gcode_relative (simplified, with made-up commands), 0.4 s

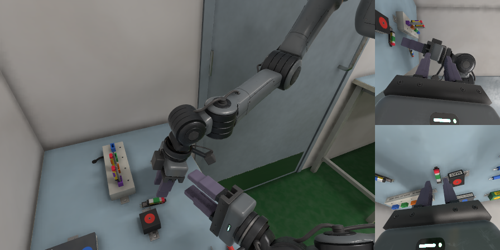R 667 -110 67, 32 -7 -95, 20 98 0, 30. L 624 -10 172, 32 -95 0, -17 -5 98, 36. Base. Camera 767 232 547, -36 -71 -61, -90 44 2

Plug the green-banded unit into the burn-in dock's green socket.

T1 G91 G1 X-0.6 Y0.3 Z-35.6 A-0.1 B-0.5 C0.0 S29.7
